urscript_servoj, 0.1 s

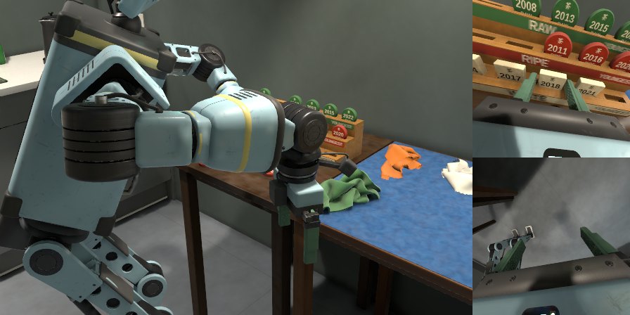R joints 62 105 -42 120 -81 80 -161, 336 -507 957, 0 0 -100, 0 -100 0, 110. L joints 106 23 -127 91 10 -90 -48, 626 246 806, 82 48 -30, 50 -86 0, 56. Torso joints 412. Base. Camera 63 -1168 1442, 22 88 -42, 96 -26 -4
servoj([1.0834, 1.8409, -0.7245, 2.0872, -1.4181, 1.3960, -2.8087]) # right
rq_move(0) # right
servoj([1.8490, 0.4100, -2.2092, 1.5899, 0.1799, -1.5772, -0.8373]) # left
rq_move(125) # left
set_torso([0.412])
set_base([0.000, 0.000, 0.0000])

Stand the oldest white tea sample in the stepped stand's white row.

servoj([1.0837, 1.8421, -0.7254, 2.0876, -1.4177, 1.3950, -2.8091]) # right
servoj([1.8589, 0.4145, -2.2050, 1.6229, 0.1844, -1.6023, -0.8408]) # left
rq_move(111) # left
